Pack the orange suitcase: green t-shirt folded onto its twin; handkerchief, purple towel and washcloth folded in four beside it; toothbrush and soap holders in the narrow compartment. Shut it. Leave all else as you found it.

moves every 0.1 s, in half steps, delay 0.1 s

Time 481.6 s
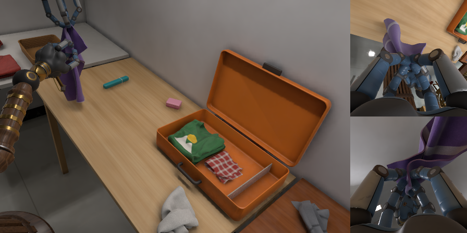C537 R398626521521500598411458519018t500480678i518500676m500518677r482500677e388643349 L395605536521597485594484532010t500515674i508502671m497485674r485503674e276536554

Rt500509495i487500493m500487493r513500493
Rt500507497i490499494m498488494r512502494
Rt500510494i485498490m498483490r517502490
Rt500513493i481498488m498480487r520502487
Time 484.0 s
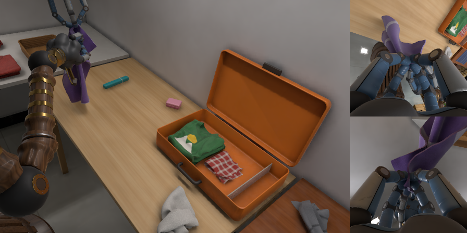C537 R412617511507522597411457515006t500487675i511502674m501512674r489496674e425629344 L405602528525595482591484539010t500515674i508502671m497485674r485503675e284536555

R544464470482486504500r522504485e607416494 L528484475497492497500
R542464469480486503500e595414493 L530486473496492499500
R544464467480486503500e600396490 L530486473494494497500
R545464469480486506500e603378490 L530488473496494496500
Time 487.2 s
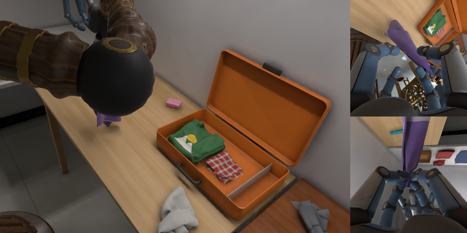C537 R444593489471564571412452507006t500486675i511502674m502512675r490496673e481548336 L427593511537590475578485561061t500540679i540500679m500460679r460500679e302537556

L469502520486482494500
L465504521484480493500e441534494
L462506521482478493500e432536492
L460508523482478493500
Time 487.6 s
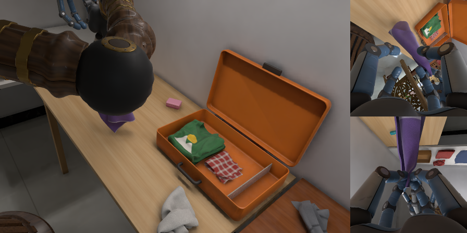C537 R444593489471564571412452507006t500486675i511502674m502512675r490496673e481548336 L421593516544585471568489573061t500540679i540500679m500460679r461500679e289543555

L462512521482476493500
L465512518482476493500
L466512517482476493500
L470514516482476493500
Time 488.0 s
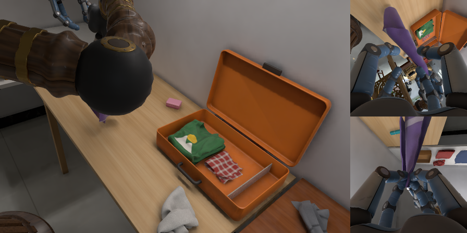C537 R444593489471564571412453507006t500486675i511502674m502512675r490496673e481548336 L413596521554578468553498585061t500540679i540500679m500460679r461500679e273553552

L473516513479478493500e450548473
L476516510479478493500e455546472
L477518509479480490500e458554466
L477522506476484490500
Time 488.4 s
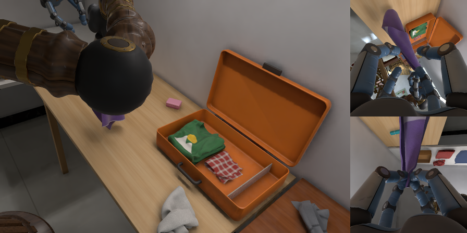C537 R444593489471564571412453507006t500486675i511502674m502512675r490496673e481548336 L408600524564569467537509592061t500540679i540500679m500460679r461500679e260564545

L476526504476484490500
L476532501476484490500
L475536500475486489500
L475540497475486489500
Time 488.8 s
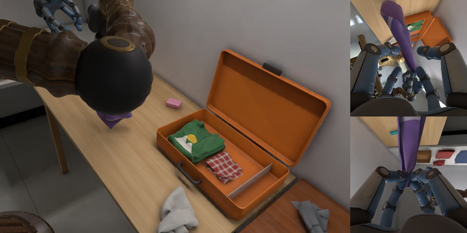C537 R444593489471564571412453507006t500486675i511502674m502512675r490496673e481548336 L403606525574557463527525593061t500540679i540500679m500460679r461500679e250579535

L475542494476484490500e469566438
L475546492475484492500e472562435
L475550489476484490500e477566426
L475554486476484490500e480566421
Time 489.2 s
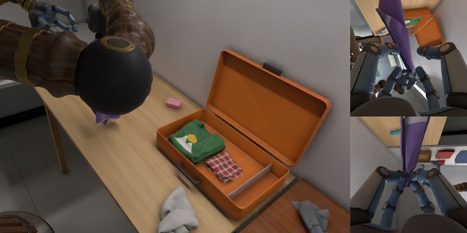C537 R444593489471564571412453507006t500486675i511502674m502512675r490496673e481548336 L397616525582543463519541589061t500540679i540500679m500460679r461500679e242595519

L476558484476484490500e484562419
L477558483476486490500e484546428
L479556482476486490500e477516455
L482554482477486492500e466476494
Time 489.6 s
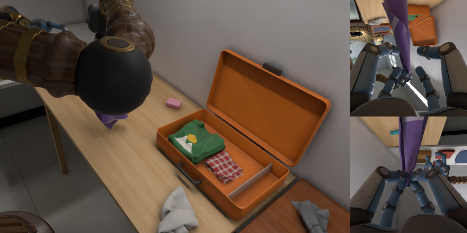C537 R444593489471564571412453507006t500486675i511502674m502512675r490496673e481548336 L393628522590529467512557582061t500540679i540500679m500460678r461500679e236608500

L483550483480488494500e470460518
L486544486484490496500e482468518
L490534487489494494500e490482513
L493526490492494497500e496488510
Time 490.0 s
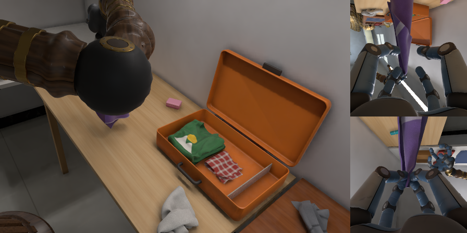C537 R444593489471564571412453507006t500486675i511502674m502512675r490496673e481548336 L390639519594520471509567573061t500540679i540500679m500460678r461500679e229603500

L496514493496496499500e499494507
hold
hold
hold
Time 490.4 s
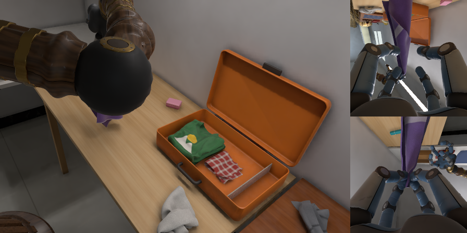C537 R444593489471564571412453507006t500486675i511502674m502512675r490496673e481548336 L389641518595517473508569572061t500540679i540500679m500460678r461500679e228602500

hold
hold
L499498499
hold
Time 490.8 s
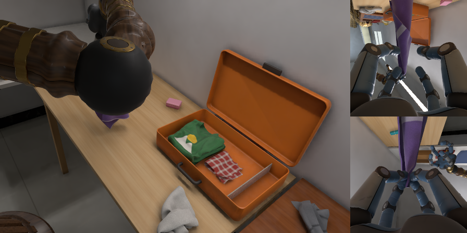C537 R444593489471564571412453507006t500486675i511502674m502512675r490496673e481548336 L389641518595517473508569572061t500540679i540500679m500460678r461500679e228601501

hold
L499498499
R499496499
hold
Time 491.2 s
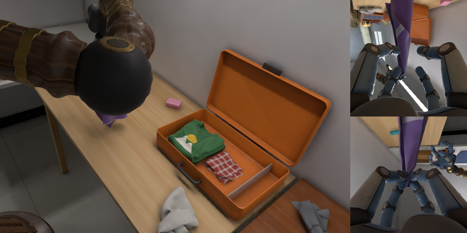C537 R444593489471564571412453507006t500486675i511502674m502512675r490496673e481548336 L389641518595518473508569572061t500540679i540500679m500460678r461500679e228601501

hold
hold
hold
hold
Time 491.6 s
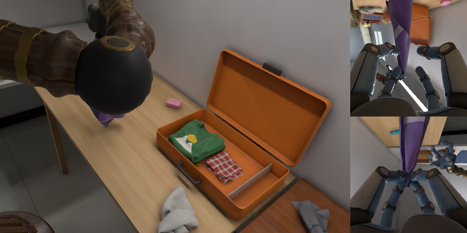C537 R444592489471564571412453507006t500486675i511502674m502512675r490496673e481548336 L389641518595518473508569572061t500540679i540500679m500460679r461500679e228601501

hold
hold
hold
hold
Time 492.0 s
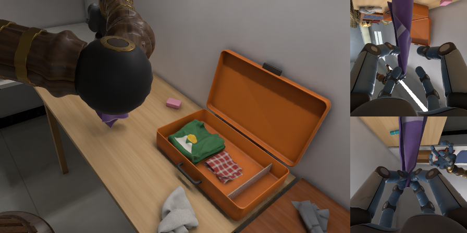C537 R444592489471564571412453507006t500486675i511502674m502512675r490496673e481548336 L389641518595518473508569572061t500540679i540500679m500460678r461500679e228601501

hold
hold
hold
hold
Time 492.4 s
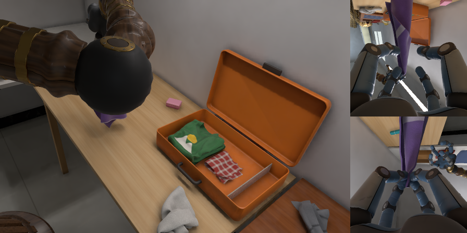C537 R444592489471564571412453507006t500486675i511502674m502512675r490496673e481548336 L389641518595518473508569572061t500540679i540500679m500460679r461500679e228601501

hold
hold
hold
hold
